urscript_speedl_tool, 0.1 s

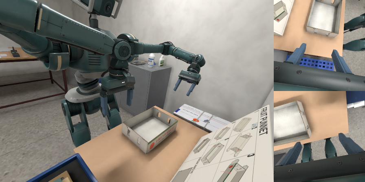R -49 257 415, 1 100 0, -72 1 -69, 100. L 284 273 664, -44 79 -43, -70 0 71, 70. Base. Camera 1274, 4 41 91, 100 -9 0

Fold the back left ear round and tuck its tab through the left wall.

halt
